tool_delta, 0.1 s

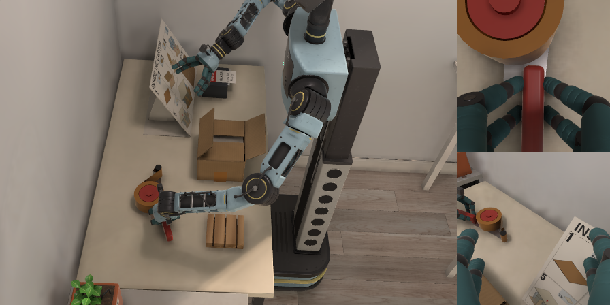R -74 1300 1425, -70 49 -51, -63 -10 77, 112, tips 19 -66 131, 19 66 131, -19 66 131, -19 -66 131. L -140 1574 1018, -14 91 38, 94 0 33, 15, tips 18 15 130, 19 -16 131, -19 -16 131, -19 15 130. Base. Camera 1609, 4 77 64, 100 -6 0

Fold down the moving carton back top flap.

R525468520500516474500t500500500i500500500m500500500r500500500 L507499485500500500485t500473485i500540472m500539473r500462474
